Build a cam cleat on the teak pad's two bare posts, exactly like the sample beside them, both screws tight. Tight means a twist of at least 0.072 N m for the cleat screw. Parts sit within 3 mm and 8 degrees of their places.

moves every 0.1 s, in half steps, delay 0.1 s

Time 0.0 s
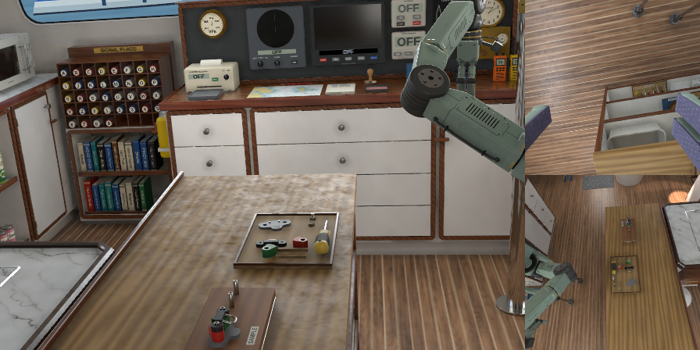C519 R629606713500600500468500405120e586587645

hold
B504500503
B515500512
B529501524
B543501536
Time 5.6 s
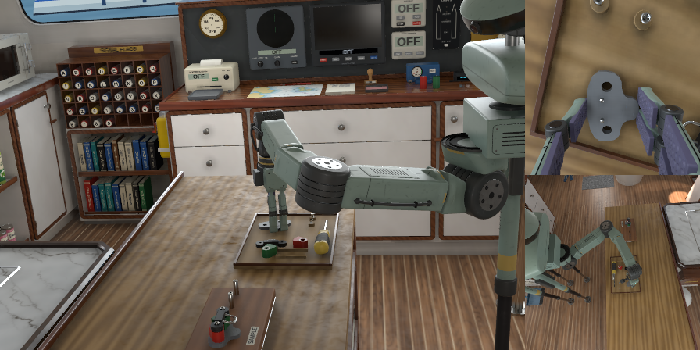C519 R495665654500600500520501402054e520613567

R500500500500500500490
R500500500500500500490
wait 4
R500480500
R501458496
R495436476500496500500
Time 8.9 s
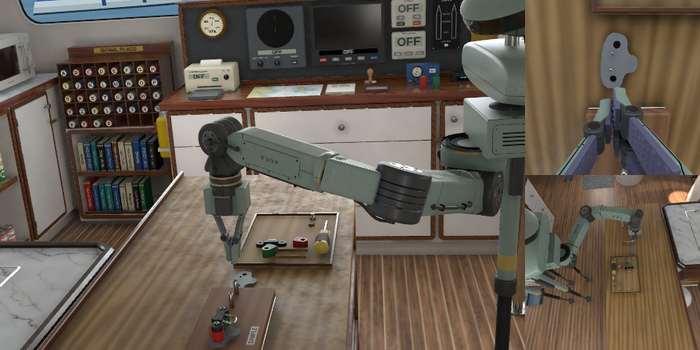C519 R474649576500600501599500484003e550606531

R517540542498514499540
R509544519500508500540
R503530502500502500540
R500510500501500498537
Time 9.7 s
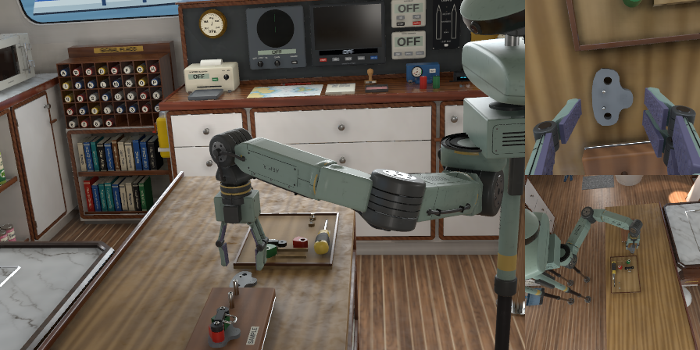C519 R477658585501600500597499475072e548609532

R501546496500502503496
R501548496
R500532500
R500516500
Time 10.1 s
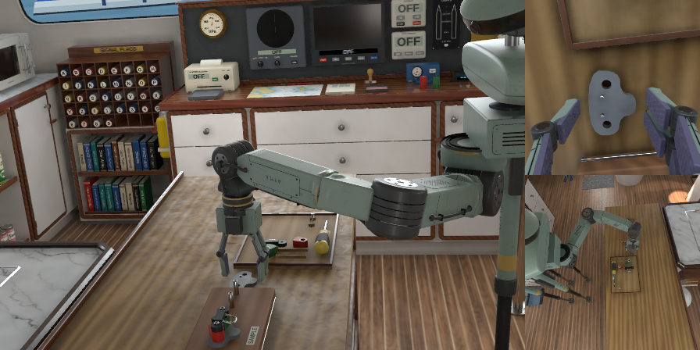C519 R477664585500600500597500474069e549613530

hold
hold
hold
R500500500500500500460
R500500500500500500460
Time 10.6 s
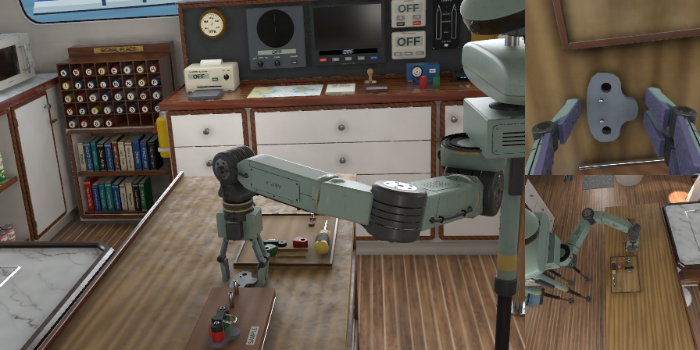C519 R477666585499600500597501474069e549614530

R500500500500500500460
R500500500500500500460
R500500500500500500460
R500500500500500500490
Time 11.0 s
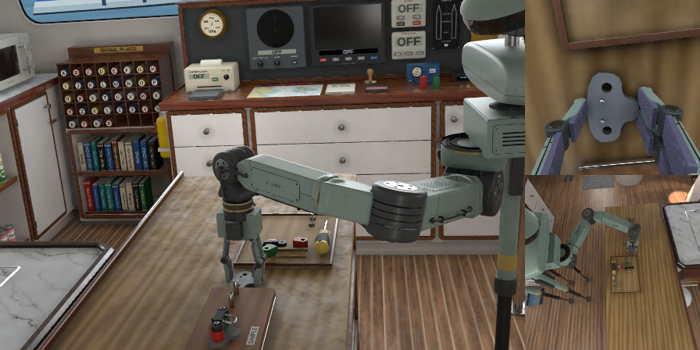C519 R477666585499600500597501474054e549614530

R500500500500500500490
R500500500500500500490
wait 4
R500482500
R498462499
R498434496500498500500
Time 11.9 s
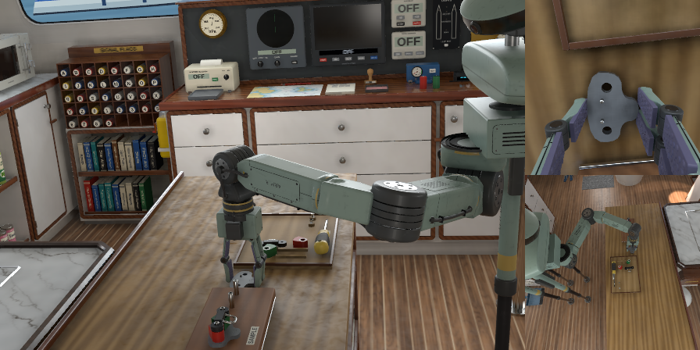C519 R477666585500600500597501474053e549613530

R495420486500494500500
R485430459500488500500
R474454434500484500500
R472476430500484500500
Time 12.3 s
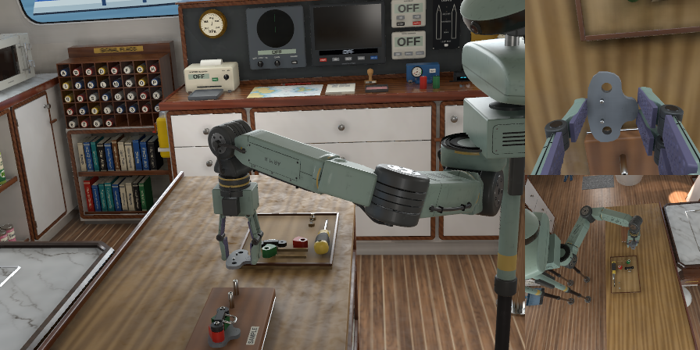C519 R476651581499600500598501478053e550606531

R477492446500490500500
R488500469
hold
R498500499
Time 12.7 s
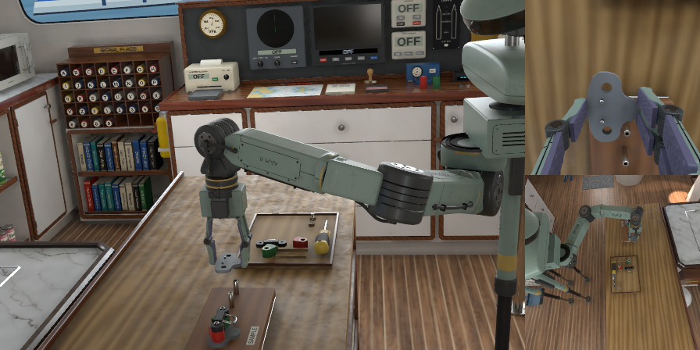C519 R472648570500600501599500486053e551606531

hold
R501500496
R505500479
R509500460
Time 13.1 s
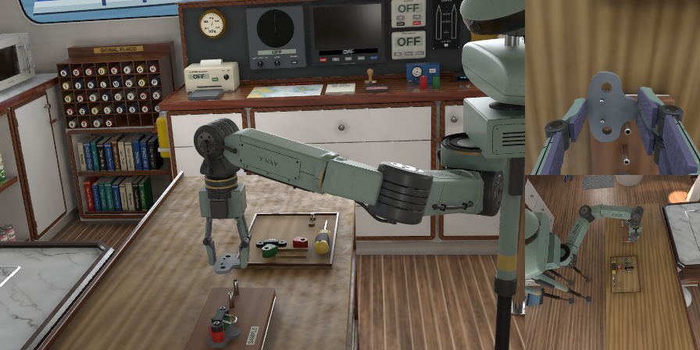C519 R471648569499600500599501486053e551606531

R511500447
R511500444
R511500447498500499500
R510502453
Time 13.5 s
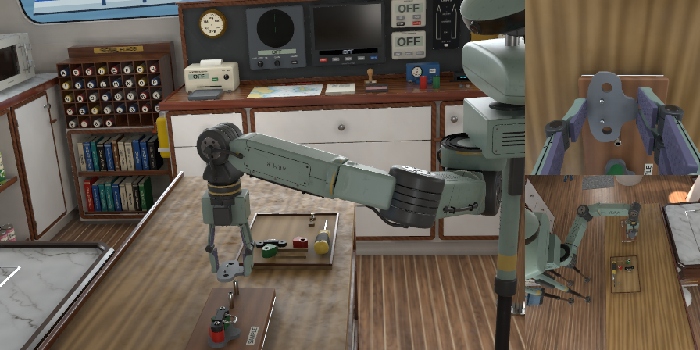C519 R474648559499600501599501486053e556607527

R507508466498498499500
R503514482
R502516494
R501516498
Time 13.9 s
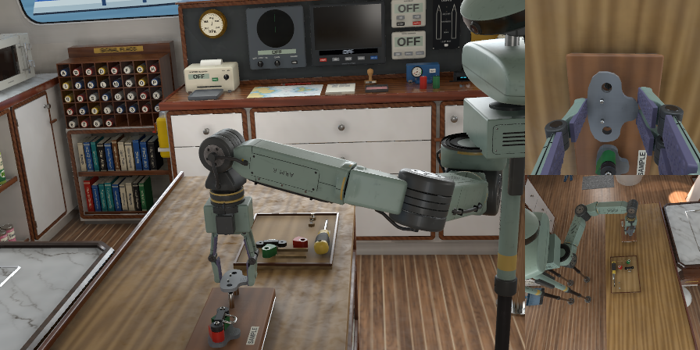C519 R475650552500600500599500487053e559607525

R500518500
R500522500
R500524500
R500524500
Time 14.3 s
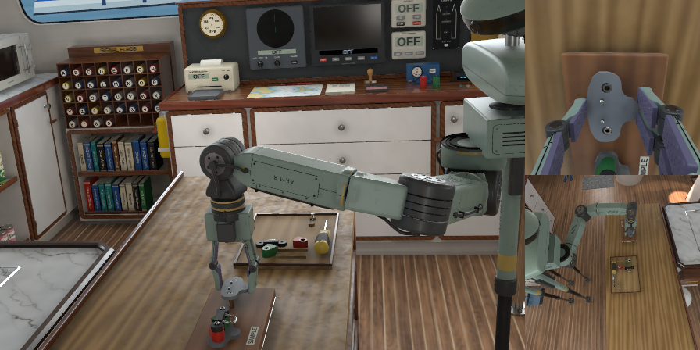C519 R475654552500600500599500487053e559609524

R500522500
R500520500
hold
R500504500
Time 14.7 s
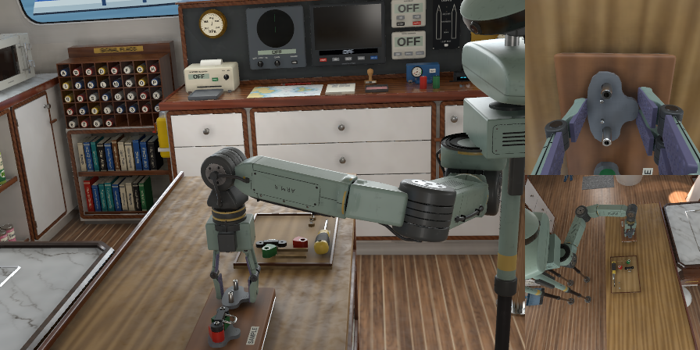C519 R475658552500600500599500487053e560612523

hold
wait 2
R500500500500500500515
R500500500500500500511
hold
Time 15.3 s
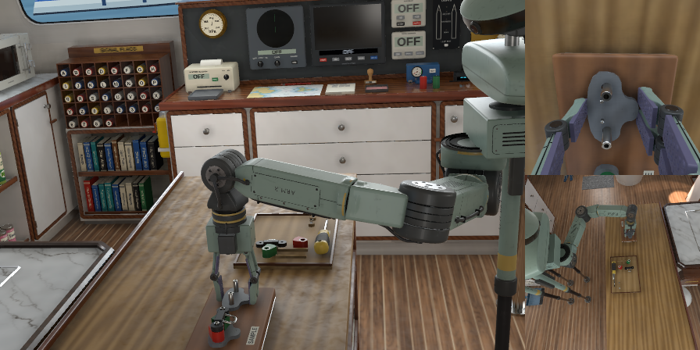C519 R475659552500600500599500487055e560612523

hold
hold
hold
R500482500
R500464503
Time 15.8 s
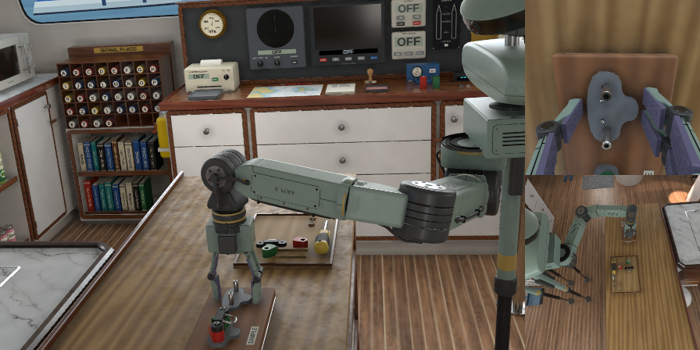C519 R475659552500600500599500487065e560612523

R505442521500502500500
R512434545500508500500
R522454582500520500500
R530486608500532500500
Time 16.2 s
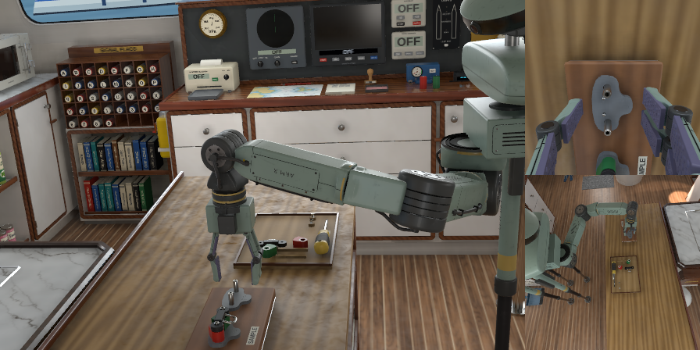C519 R476648556500600500599500484065e559607525

R533506622500542500500
R533510622501548498500
R534512623501550498500
R535512626501552498500
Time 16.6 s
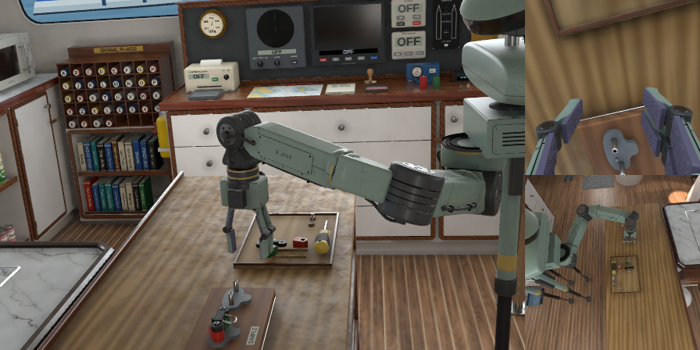C519 R483647580500600499591500458064e554605529

R534512623501548498500
R532514617501540498500
R527520596501526498500
R518524567503512500500
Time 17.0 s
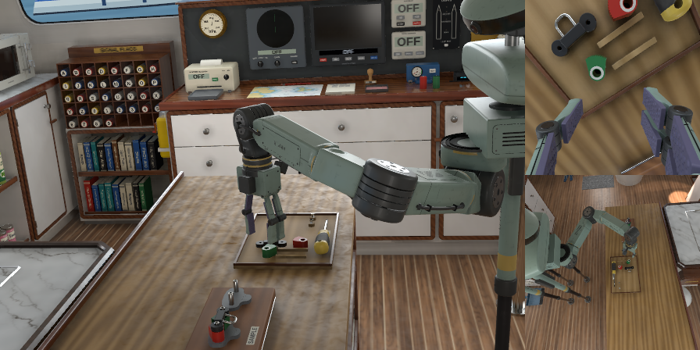C519 R489650606500600499571499430064e544606537

R509518536
hold
R500500500500500500500
hold
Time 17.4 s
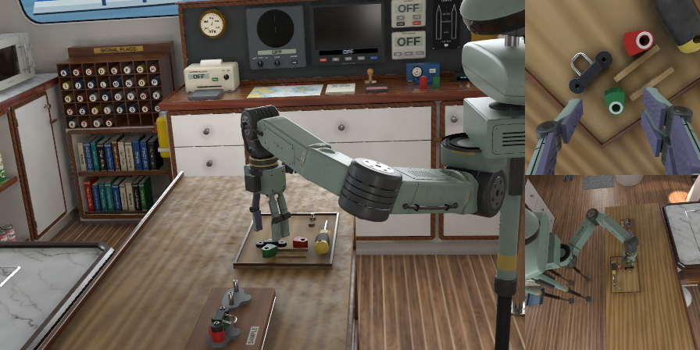C519 R492653615500600500567500426065e540607540

R500504500500500500476
R500524497
R502544494
R501546496
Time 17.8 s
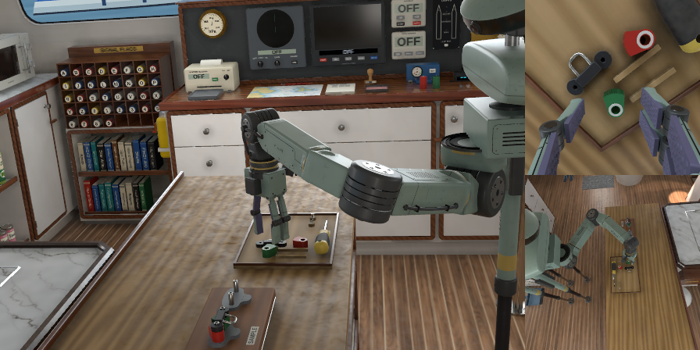C519 R492656615500600500567500426057e540608540

R501534498
R500516500
hold
hold
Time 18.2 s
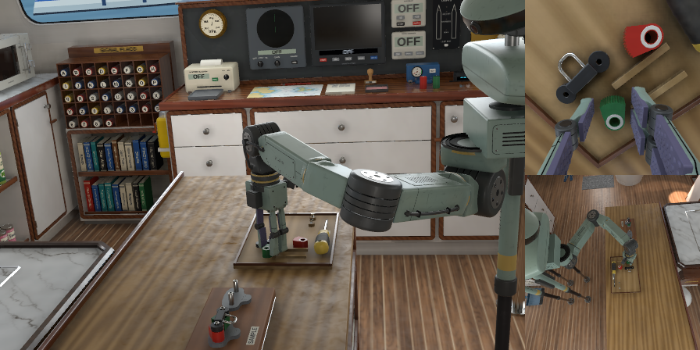C519 R492662615500600500567500426041e540611539

R500500500500500500460
hold
hold
hold
hold
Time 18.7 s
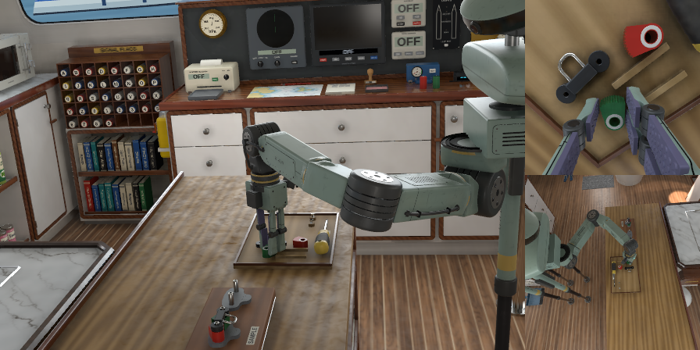C519 R492662615500600500567500426026e540611539

hold
hold
hold
R500480500
R499456494500498500500
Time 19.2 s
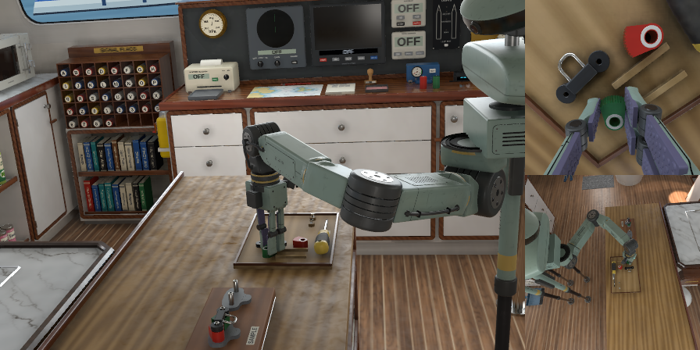C519 R492662615500600500567500426026e540611539

R493436475500484500500
R486430455500468500500
R481450444500444500500
R481478442500426500500
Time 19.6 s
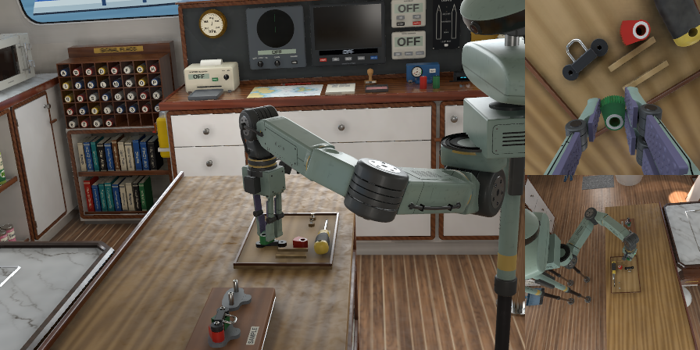C519 R491651610500600500575500434026e543606538

R481494447500416500500
R486496455499414502500
R488498459499414502500
R488498459499414502500
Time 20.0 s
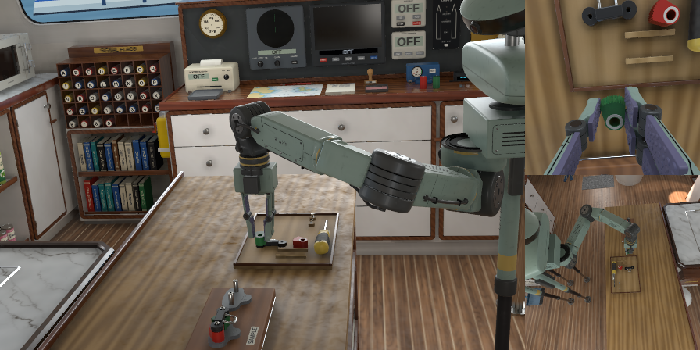C519 R487647599500600500599500485026e549601535

R486498461500416500500
R485496459500414500500e513496492
R486496458500414500500e510506490
R486498458500414500500
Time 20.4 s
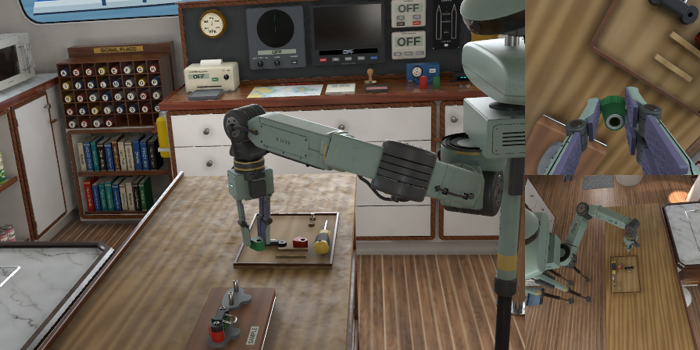C519 R484647590500600500589500546026e553597533

R486498458500414500500
R486498461499414502500e509504491
R486498461499414502500e503510492
R488500459498414499500
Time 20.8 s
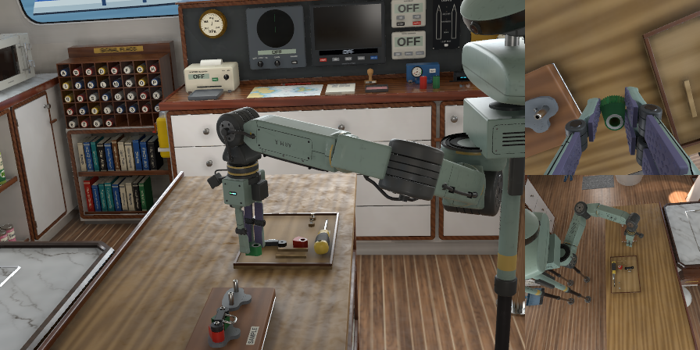C519 R482646581500600500545500589026e556597531

R488498459500416500500
R486496461499416502500e507504493
R486498458499414502500e503512492
R486500455500412500500
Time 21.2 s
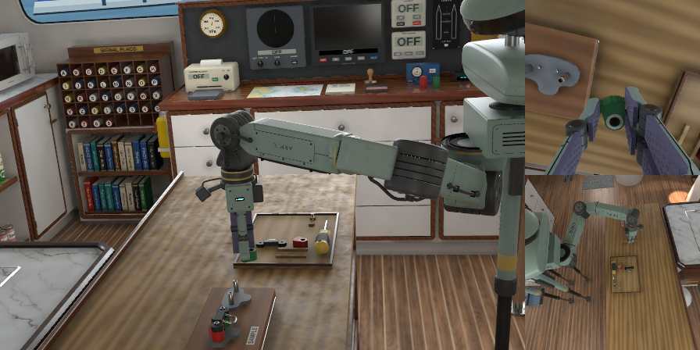C519 R479646573500600500485500599026e558596530

R483500448500414500500
R481498442500420500500
R480500439500440500500
R482500443499462502500
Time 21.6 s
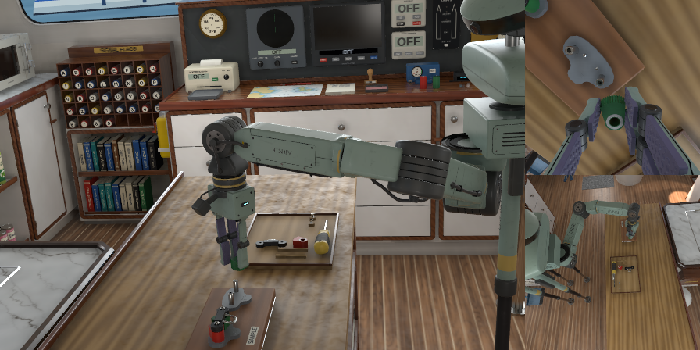C519 R476646562500600500430500572026e559596530

R489500465497482500500
R495500486
hold
hold
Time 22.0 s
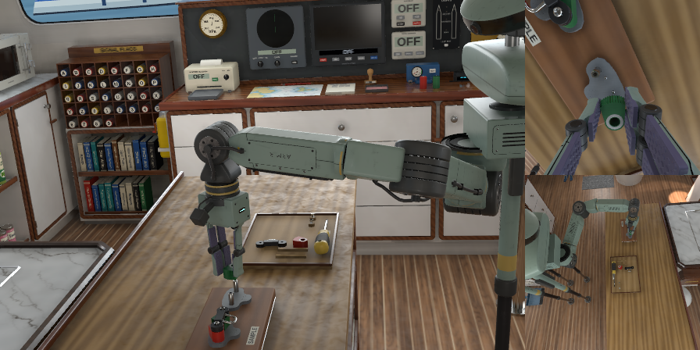C519 R473646554500600500419500558026e559595530

R503506500502494501500
R503514500502488501500
R500518500
R499516502
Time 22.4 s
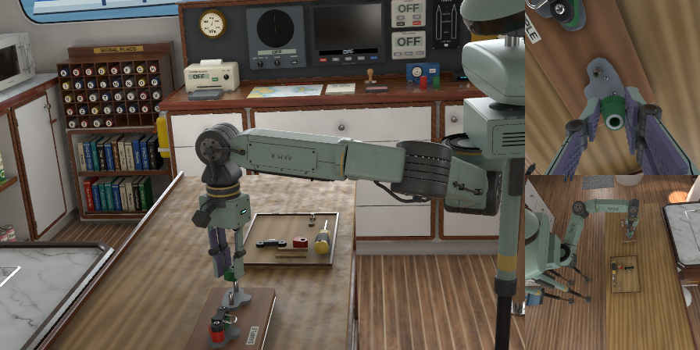C519 R473647554500600500416500555026e560596530

R500520500
R501524498
R500526500
R499524502
